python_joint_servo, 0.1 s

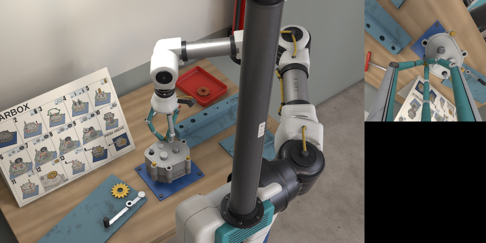R joints 103 43 -104 102 -85 81 129, 500 -129 119, 0 0 -100, -33 94 0, 10, tips 0 -11 200, 11 2 199, -7 9 200. Torso joints 329. Base. Camera -408 406 1342, 56 -37 -74, -54 -84 1
arm.servo_j([1.798, 0.746, -1.816, 1.775, -1.476, 1.422, 2.243])
arm.gripper.move(0.010)
arm.move_thumb(0.000, -0.011, 0.200)
arm.move_index(0.011, 0.002, 0.199)
arm.move_middle(-0.007, 0.009, 0.200)
torso.move(0.329)
base.move(0.000, 0.000, 0.000)

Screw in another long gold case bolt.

arm.servo_j([1.784, 0.749, -1.802, 1.774, -1.482, 1.428, 1.544])
arm.gripper.move(0.016)
arm.move_thumb(0.000, -0.014, 0.200)
arm.move_index(0.013, 0.005, 0.199)
arm.move_middle(-0.012, 0.009, 0.200)
torso.move(0.330)
